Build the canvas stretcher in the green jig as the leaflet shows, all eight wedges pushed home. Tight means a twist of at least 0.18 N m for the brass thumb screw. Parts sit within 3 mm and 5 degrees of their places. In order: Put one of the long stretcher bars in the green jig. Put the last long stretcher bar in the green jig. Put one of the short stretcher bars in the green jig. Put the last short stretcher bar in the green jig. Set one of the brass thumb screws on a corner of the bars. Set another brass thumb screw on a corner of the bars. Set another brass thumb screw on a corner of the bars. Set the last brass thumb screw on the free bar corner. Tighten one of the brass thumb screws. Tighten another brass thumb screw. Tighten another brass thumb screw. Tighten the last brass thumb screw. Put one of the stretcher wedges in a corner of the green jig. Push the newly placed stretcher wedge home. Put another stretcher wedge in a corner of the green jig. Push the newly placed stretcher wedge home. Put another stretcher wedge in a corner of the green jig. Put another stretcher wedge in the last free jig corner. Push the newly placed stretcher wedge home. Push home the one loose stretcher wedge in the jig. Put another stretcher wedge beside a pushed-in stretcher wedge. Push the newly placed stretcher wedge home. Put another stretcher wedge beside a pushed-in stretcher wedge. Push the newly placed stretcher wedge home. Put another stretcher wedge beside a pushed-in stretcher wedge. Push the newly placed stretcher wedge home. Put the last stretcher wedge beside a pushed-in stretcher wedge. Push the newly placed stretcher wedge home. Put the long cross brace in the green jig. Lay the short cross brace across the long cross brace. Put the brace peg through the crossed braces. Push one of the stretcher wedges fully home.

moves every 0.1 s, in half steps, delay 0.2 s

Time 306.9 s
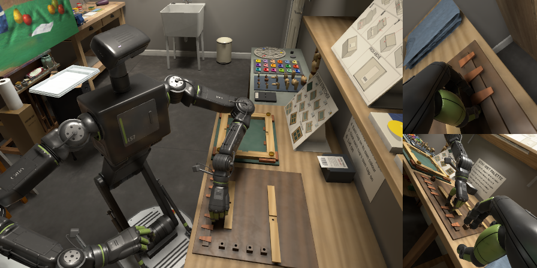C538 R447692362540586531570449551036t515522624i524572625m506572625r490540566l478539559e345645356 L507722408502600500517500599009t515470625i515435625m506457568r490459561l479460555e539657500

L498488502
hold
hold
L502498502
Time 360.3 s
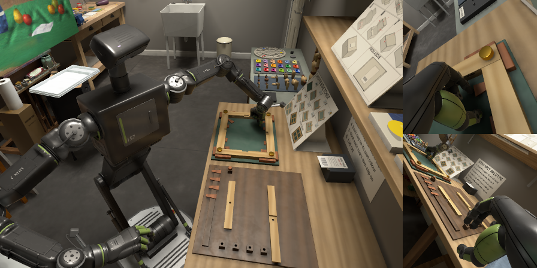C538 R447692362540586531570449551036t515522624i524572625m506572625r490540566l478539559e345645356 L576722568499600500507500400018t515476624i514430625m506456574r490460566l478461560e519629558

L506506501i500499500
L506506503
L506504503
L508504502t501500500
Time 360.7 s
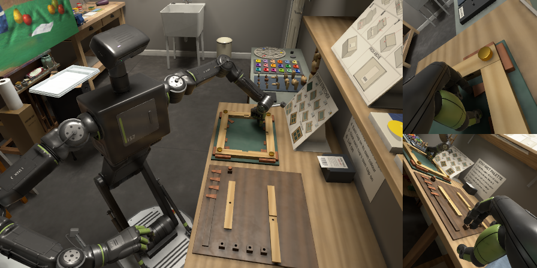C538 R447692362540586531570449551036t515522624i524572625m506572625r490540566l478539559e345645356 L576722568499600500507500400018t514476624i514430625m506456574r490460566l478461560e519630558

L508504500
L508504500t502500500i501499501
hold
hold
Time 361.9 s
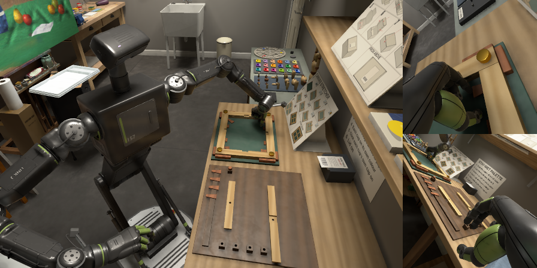C538 R447692362540586531570449551036t515522624i524572625m506572625r490540566l478539559e345645356 L577722569499600500507500400019t515477624i515430625m506456574r490460566l478461560e519630557

L493482497
L493468497i499501500
L490458498
L474456497500498500500e468486526
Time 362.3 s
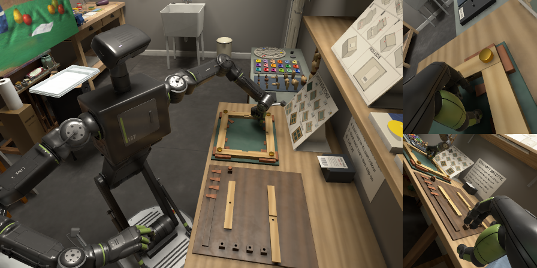C538 R448692362540586531570449551036t515522624i524572625m506572625r490540566l478539559e345645356 L576719568499600499506499400019t515477624i516429626m506456574r490460566l478461560e517628559

L452458495500496500500
L426470494500492500500
L402484493500490500500
L390494491500490500500
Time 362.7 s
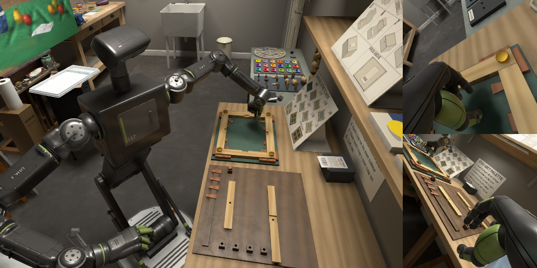C538 R447692362540586531570449551036t515522624i524572625m506572625r490540566l478539559e345645356 L566711567499600499510499400019t515477625i515430626m506456574r490460566l478461560e508624566

L390498491502490500500
L400502489502490500500e455480520
L414508492500492500500e460488517
L440516494
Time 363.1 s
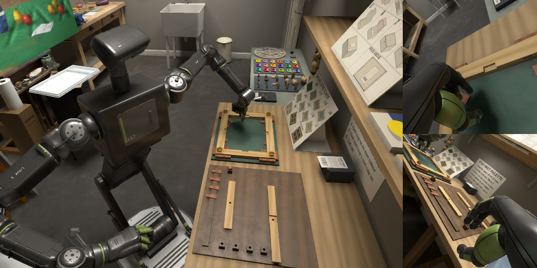C538 R447692362540586531570449551036t515522624i524572625m506572625r490540566l478539559e345645356 L544710565500600501517501401019t515477625i515430626m506456574r490460566l478461560e497617571

L462524497500496502500
L482520499
hold
L500500498
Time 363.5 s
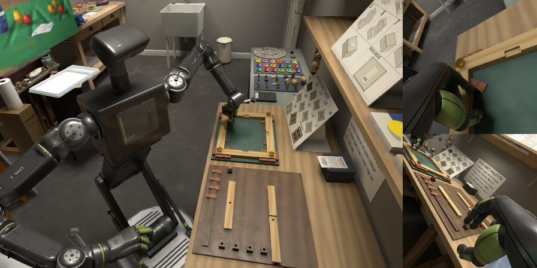C538 R447692362540586531570449551036t515522624i524572625m506572625r490540566l478539559e345645356 L534715565500600500520500402019t515477625i515430626m506456574r490460566l478461560e495617572

hold
hold
L500506500
L500518500
L498526502
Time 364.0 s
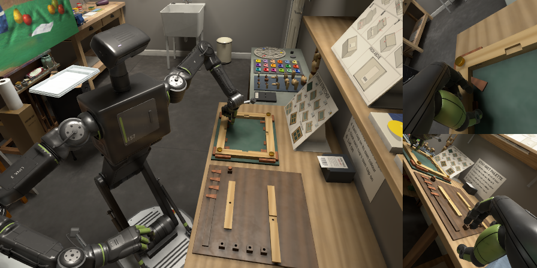C538 R447692362540586531570449551036t515522624i524572625m506572625r490540566l478539559e345645356 L534715564500600500520500402019t515477625i515430626m506456574r490460566l478461560e495617572

L498528502
L498522500500502500500
L498514498
L500508500
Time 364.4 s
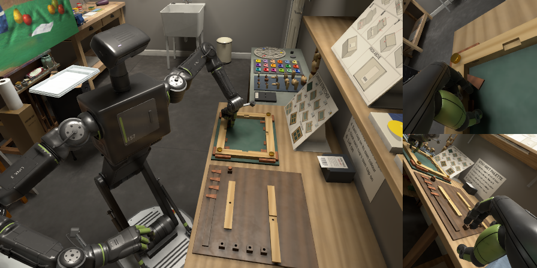C538 R447692362540586531570449551036t515522624i524572625m506572625r490540566l478539559e345645356 L534721565500600500520500402019t515477625i515430626m506456574r490460566l478461560e499619571

L504502503
L506502503
L509502506t501499500
L509502506
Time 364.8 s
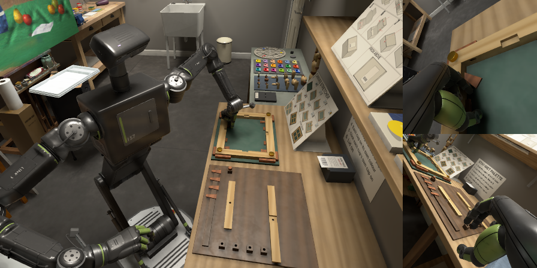C538 R447692362540586531570449551036t515522624i524572625m506572625r490540566l478539559e345645356 L534722565500600500519500402019t514477625i515430625m506456574r490460566l478461560e499619570

L509502504
L509502504t502498500
L509502504
L507502505t503498500
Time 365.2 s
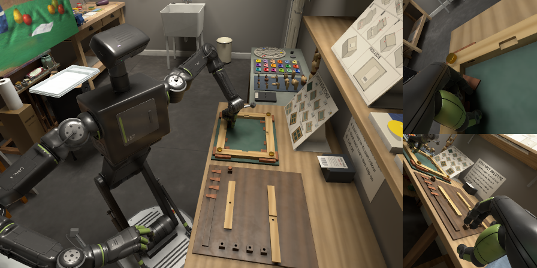C538 R447692362540586531570449551036t515522624i524572625m506572625r490540566l478539559e345645356 L535722566500600500519500402018t514477625i515431625m506456574r490460566l478461560e500619570

L507502505
L507502505
hold
Li501498500
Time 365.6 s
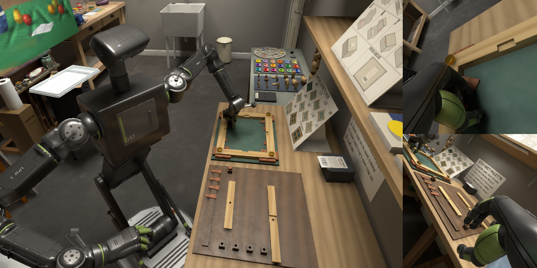C538 R447692362540586531570449551036t515522624i524572625m506572625r490540566l478539559e345645356 L536722566500600500519500402018t515476625i515431625m506456574r490460566l478461560e500619570

hold
Lt503499499
Li500499500
hold
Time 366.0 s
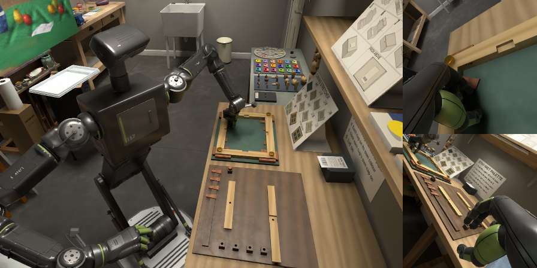C538 R447692362540586531570449551036t515522624i524572625m506572625r490540566l478539559e345645356 L537722567500600500519500402018t514476625i516430625m506456574r490460566l478461560e500619570

Lt499500500
L500502500t498501501i499498501
L498502498
L497500493500498500500
L497492493500496500500t499501500
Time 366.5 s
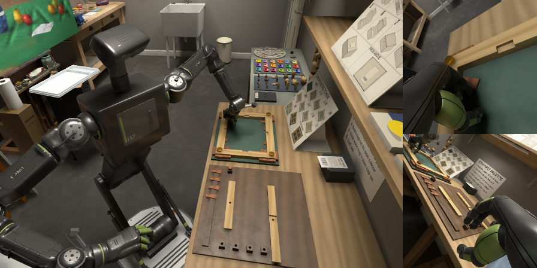C538 R447692362540586531570449551036t515522624i524572625m506572625r490540566l478539559e345645356 L537722567500600501519501402017t516475624i515431625m506456574r490460566l478461560e500619570

L498484498498490500500t499501500
L506480511498472500500i500501500
L511484527500456500500e502512500
L515492538500446500500e509518498
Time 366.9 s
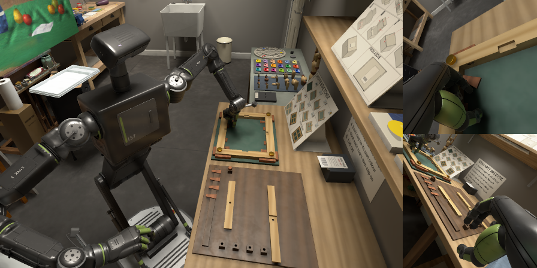C538 R447692362540586531570449551036t515522624i524572625m506572625r490540566l478539559e345645356 L537720566500600500525500403019t515476624i515429626m506456574r490460566l478461560e499619571

L514496543500442500500e511518496
L510500543500444500500
L507504538500452500500
L504508523500472500500
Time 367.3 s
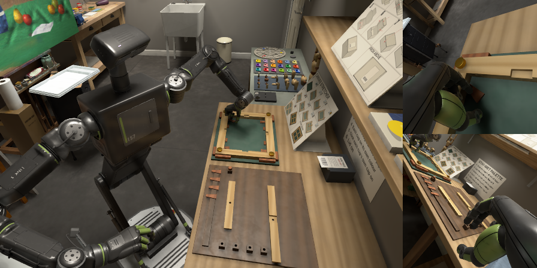C538 R447692362540586531570449551036t515522624i524572625m506572625r490540566l478539559e345645356 L540719575500600500562500421018t515476624i515430626m506456574r490460566l478461560e501623570

L500512508500490500500
L498512500
L498508498
L498504498
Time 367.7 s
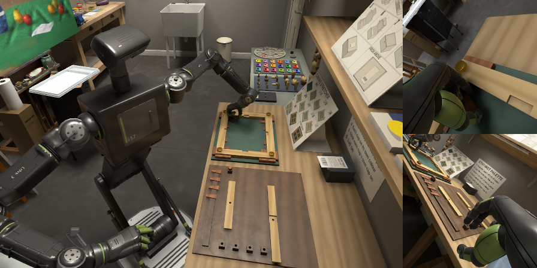C538 R447692362540586531570449551036t515522624i524572625m506572625r490540566l478539559e345645356 L540722579500600499575499434018t515476624i515430626m506456574r490460566l478461560e504624569

L497502495
L497502493
L497502493i500500499
L497502493
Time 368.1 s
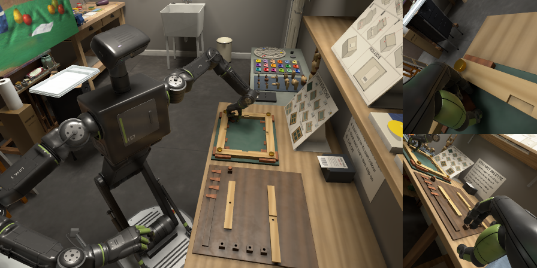C538 R447692362540586531570449551036t515522624i524572625m506572625r490540566l478539559e345645356 L540722579500600500575500434018t515476624i515430626m506456574r490460566l478461560e504624568

L497502493i499501499
Li499501500
L499502496
Lt498501500i500500501
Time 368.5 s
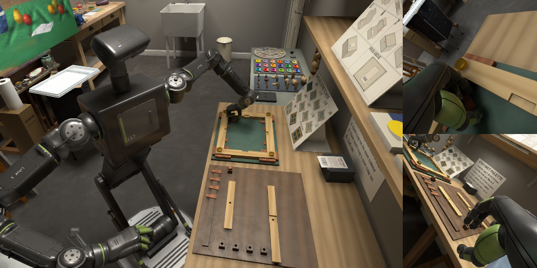C538 R447692362540586531570449551036t515522624i524572625m506572625r490540566l478539559e345645356 L540722578500600500575499434017t517476624i515430625m506456574r490460566l478461560e504624569

hold
L499502496t497501500
L499502496t499500500i500499500
L497502493
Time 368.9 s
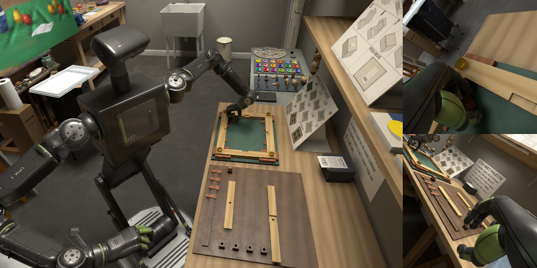C538 R447692362540586531570449551036t515522624i524572625m506572625r490540566l478539559e345645356 L539722578500600500575500434018t515476624i515431626m506456574r490460566l478461560e504624568

Lt501500500
hold
L500500498i499499500
L502496500
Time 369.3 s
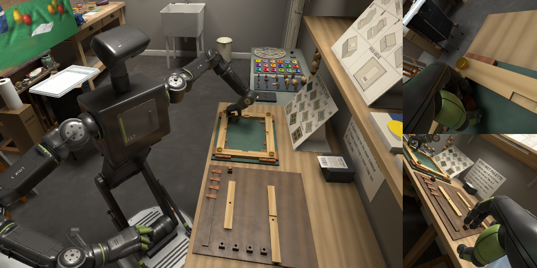C538 R447692362540586531570449551036t515522624i524572625m506572625r490540566l478539559e345645356 L539722577500600500575500434018t515476624i516430625m506456574r490460566l478461560e504624569

L504488501500504500500
L504480499500510500500
L507482483500532500500
L512490468500556500500i500501500
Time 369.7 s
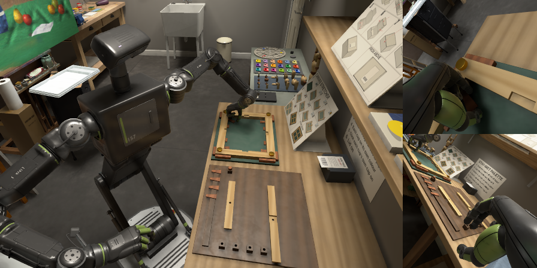C538 R447692362540586531570449551036t515522624i524572625m506572625r490540566l478539559e345645356 L540720577500600499572500431018t515476624i515430625m506456574r490460566l478461560e503623569

L519500455500566500500
L521506453500564500500e502498498
L512510468500548500500e500502500
L503512486500528500500
